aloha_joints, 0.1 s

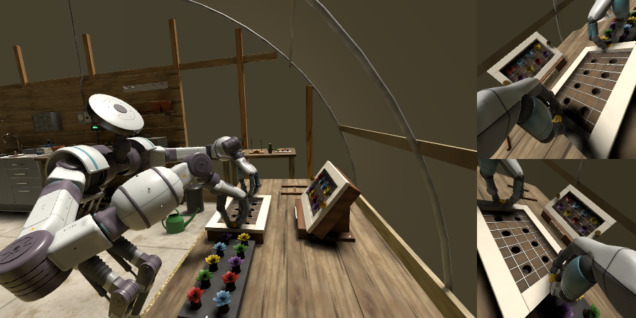R joints 100 54 -52 113 68 -77 23, 751 -198 81, 0 0 -100, 88 48 0, 15, tips 20 40 153, 34 77 154, 8 73 153. L joints 116 52 -72 114 69 -70 34, 749 128 83, 0 0 -100, -88 48 0, 15, tips 25 -40 153, 34 -76 154, 9 -76 154. Torso joints 291. Base. Camera 950 -925 445, -22 96 -18, 98 21 -6
[2.027, 0.901, -1.262, 1.989, 1.196, -1.225, 0.591, 0.13, 0.025, -0.040, 0.153, 0.034, -0.076, 0.154, 0.009, -0.076, 0.154, 1.754, 0.938, -0.909, 1.974, 1.184, -1.349, 0.410, 0.12, 0.020, 0.040, 0.153, 0.034, 0.077, 0.154, 0.008, 0.073, 0.153, 0.291, 0.000, 0.000, 0.000]

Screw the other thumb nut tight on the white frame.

[2.026, 0.907, -1.257, 1.913, 1.417, -1.136, 0.189, 0.00, 0.022, -0.064, 0.144, 0.032, -0.065, 0.150, 0.008, -0.064, 0.148, 1.768, 0.908, -0.935, 2.032, 1.000, -1.483, 0.761, 0.00, 0.026, 0.060, 0.147, 0.032, 0.065, 0.150, 0.008, 0.068, 0.151, 0.291, 0.000, 0.000, 0.000]
